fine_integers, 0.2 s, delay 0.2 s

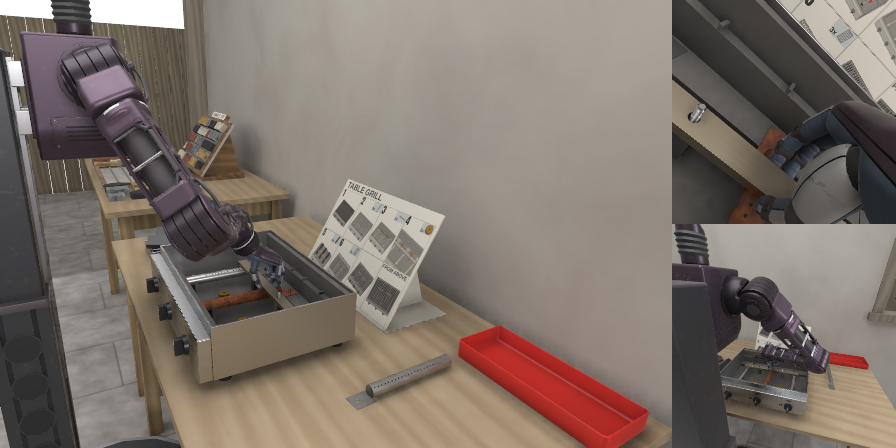R 385 -115 52, -1 0 -100, 100 -1 -1, 19, tips 13 23 104, 20 54 105, 5 54 105, -8 34 52, -17 33 47. Base. Camera -4 -1070 537, 49 81 -31, 86 -51 3
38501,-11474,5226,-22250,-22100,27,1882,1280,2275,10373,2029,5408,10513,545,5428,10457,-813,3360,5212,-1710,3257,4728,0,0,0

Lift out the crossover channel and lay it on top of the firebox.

38545,-11560,5910,-22239,-22126,29,411,1461,4240,9766,1879,4331,10198,489,4447,10061,-804,3348,4867,-1740,3263,4387,-16,17,-2
